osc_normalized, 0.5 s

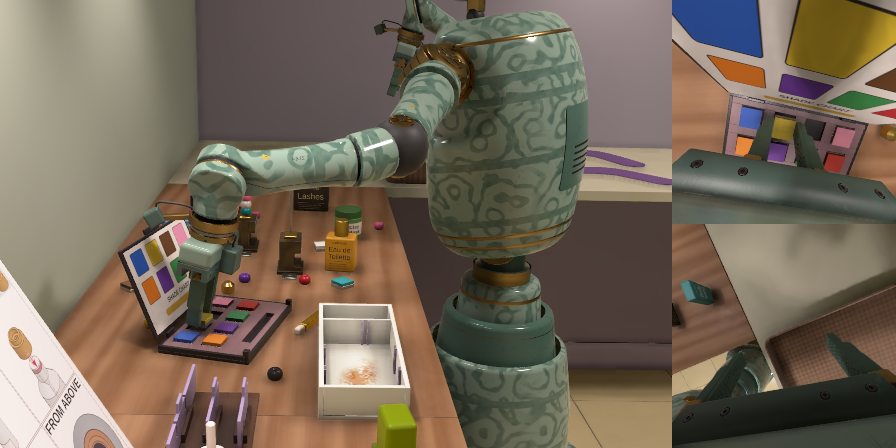R 409 -280 239, 25 9 -96, 34 -94 0, 110. L 213 790 34, 17 4 -98, 26 -97 0, 28. Base. Camera -485 1662 499, 46 -84 -28, -88 -48 2

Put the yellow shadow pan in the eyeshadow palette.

[0.000, 0.000, 0.000, 0.000, 0.000, 0.000, -1.00, 0.009, 0.001, -0.052, 0.000, 0.000, 0.000, 0.58, 0.000, 0.000, 0.000]
